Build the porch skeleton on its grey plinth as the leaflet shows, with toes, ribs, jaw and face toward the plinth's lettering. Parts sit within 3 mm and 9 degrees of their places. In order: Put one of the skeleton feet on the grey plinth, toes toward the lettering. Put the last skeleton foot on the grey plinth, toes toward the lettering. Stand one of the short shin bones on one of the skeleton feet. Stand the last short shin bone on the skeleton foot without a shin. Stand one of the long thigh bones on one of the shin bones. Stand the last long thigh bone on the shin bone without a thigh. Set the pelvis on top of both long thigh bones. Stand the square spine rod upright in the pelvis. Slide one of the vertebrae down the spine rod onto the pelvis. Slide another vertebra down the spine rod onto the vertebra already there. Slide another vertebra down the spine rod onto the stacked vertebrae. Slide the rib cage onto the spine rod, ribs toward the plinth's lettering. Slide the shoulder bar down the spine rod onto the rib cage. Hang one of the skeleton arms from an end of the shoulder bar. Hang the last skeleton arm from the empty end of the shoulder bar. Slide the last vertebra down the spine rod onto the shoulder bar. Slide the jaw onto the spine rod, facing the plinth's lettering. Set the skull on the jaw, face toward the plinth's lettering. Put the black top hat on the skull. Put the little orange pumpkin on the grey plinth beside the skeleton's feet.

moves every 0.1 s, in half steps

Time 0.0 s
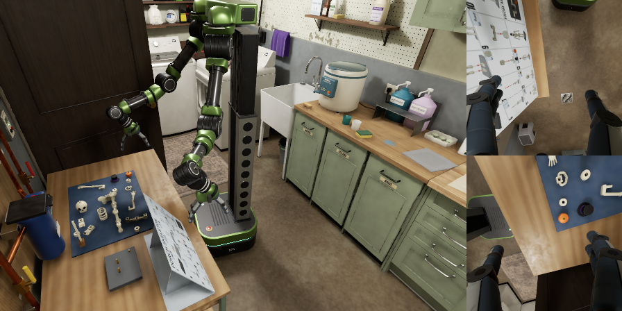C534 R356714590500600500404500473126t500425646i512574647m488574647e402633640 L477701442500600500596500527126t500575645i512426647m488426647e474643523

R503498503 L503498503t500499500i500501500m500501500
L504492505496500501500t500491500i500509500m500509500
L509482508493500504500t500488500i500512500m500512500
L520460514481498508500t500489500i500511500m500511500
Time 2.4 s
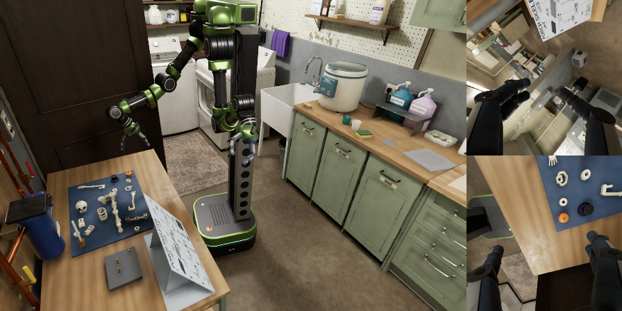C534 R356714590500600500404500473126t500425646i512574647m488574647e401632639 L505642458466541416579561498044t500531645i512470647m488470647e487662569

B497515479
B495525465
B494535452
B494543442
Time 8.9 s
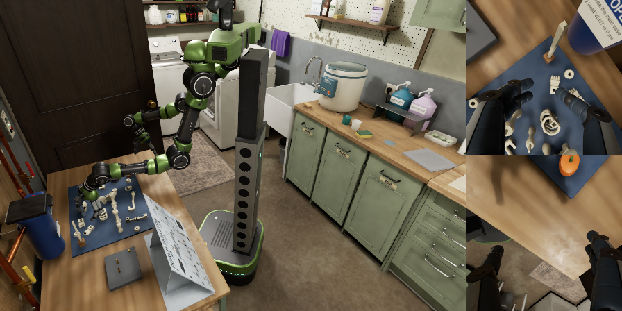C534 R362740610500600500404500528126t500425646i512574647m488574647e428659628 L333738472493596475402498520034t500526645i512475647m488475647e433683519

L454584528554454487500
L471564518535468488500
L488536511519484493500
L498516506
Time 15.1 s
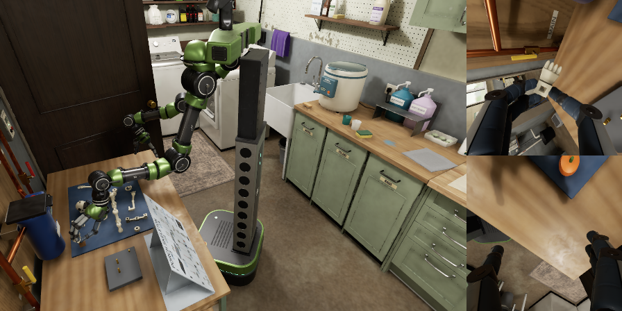C534 R362740610500600500404500528126t500425646i512574647m488574647e428659628 L352718423454555431546582535012t500515645i512482647m488489645e436682510

L535516482488588436500
L545522484494588433500
L556528488500588433500
L568534492507586431500
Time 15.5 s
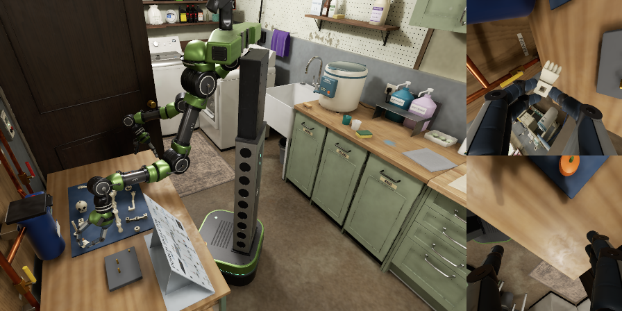C534 R362740610500600500404500528126t500425646i512574647m488574647e428659628 L359722421448572454582558499012t500515645i512482647m488489645e436681506

L580538491511584430500
L588538492516582428500
L597538490522580427500
L600538487527576427500
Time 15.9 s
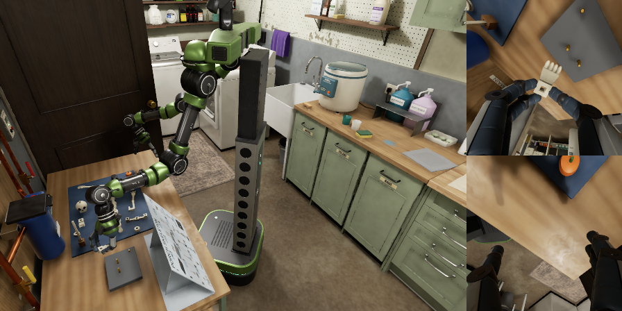C534 R362740610500600500404500528126t500425646i512574647m488574647e428659628 L373730419468593484589524461012t500515645i512482647m488489645e434678500

L590550480531568432500
L571560474530558442500
L540562473521540460500
L513556477511522478500
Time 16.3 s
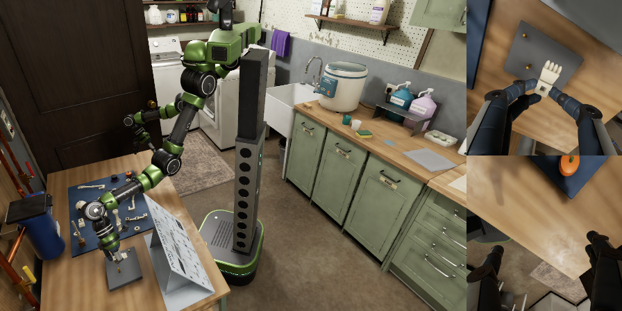C534 R362740610500600500404500528126t500425646i512574647m488574647e428659628 L384740415496600505578506437012t500515645i512482647m488489645e429671491

L500536487
R503498503 L499516496501502496500
hold
hold
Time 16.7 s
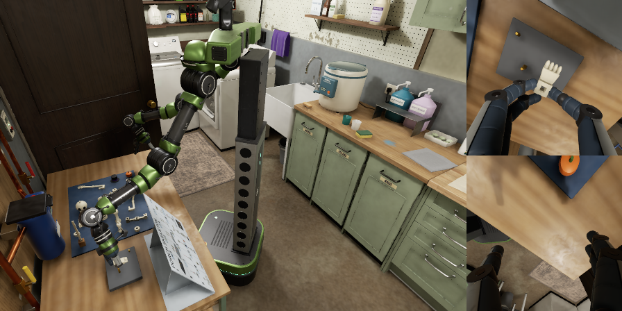C534 R362740610500600500404500528126t500425646i512574647m488574647e428659628 L384743414499600506576505436012t500515645i512482647m488489645e426668487

hold
hold
R502502501e496500499 L501502503
R504514501e496512499 L501514503e498516499
R504528501e496526499 L501526503e498528499
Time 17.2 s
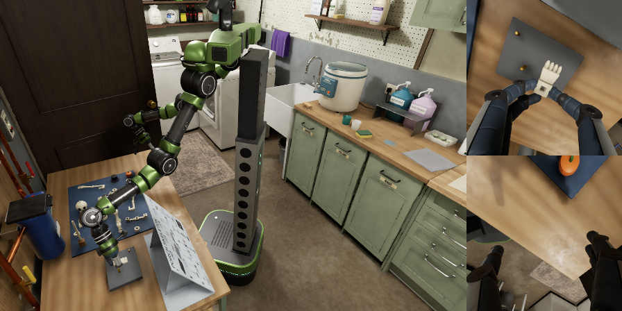C534 R362741610500600500404500528126t500425646i512574647m488574647e427660628 L384744414499600506576505436012t500515645i512482647m488489645e426669487

R504534501e496532499 L502532501e499534497
R504528501e496526499 L502526501e497528497
hold
hold
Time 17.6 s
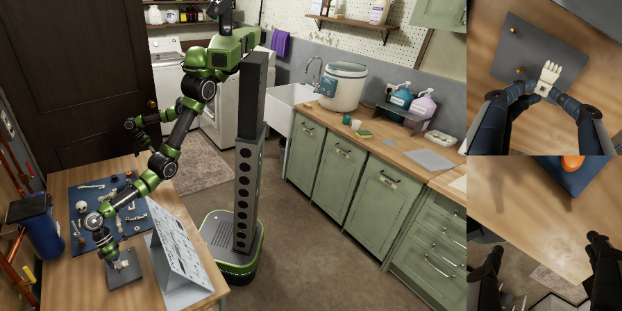C534 R362746610500600500404500528126t500425646i512574647m488574647e428665628 L384749414499600506576505436012t500515645i512482647m488489645e426674487

R504498501
hold
hold
hold
L501500503499502502500
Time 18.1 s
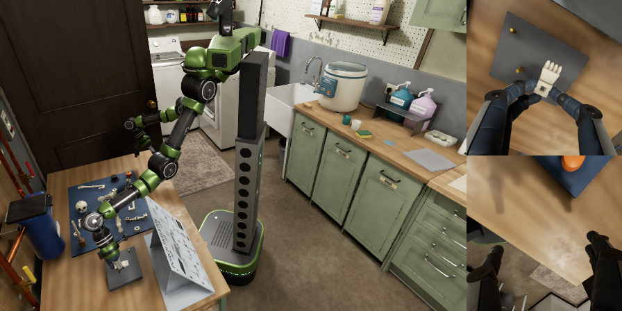C534 R362746610500600500404500528126t500425646i512574647m488574647e428665628 L384749414499600506576505436012t500515645i512482647m488489645e426674487

L499502504497504501500
L501506504
L501506503
L501506503
